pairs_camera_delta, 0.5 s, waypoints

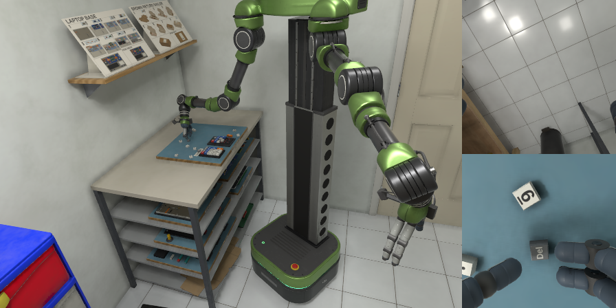R -278 -104 1983, 10 86 49, 10 -50 86, 26, tips 0 -23 130, 12 21 131, -12 21 131. L 439 218 769, 10 86 50, 77 -38 51, 126, tips 0 75 145, 12 -74 147, -12 -74 147. Base. Camera 906, -10 -86 -49

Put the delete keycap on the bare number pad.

R: position x=+3 y=+19 z=+11 rotation rx=+0.0 ry=+0.1 rz=+0.0 grip=-11 thumb thumb_x=+0 thumb_y=+5 thumb_z=+0 index index_x=+0 index_y=-5 index_z=+0 middle middle_x=+0 middle_y=-5 middle_z=+0 | L: position x=+0 y=+0 z=+0 | base forward=+0 left=+0 turn_left=+0.0
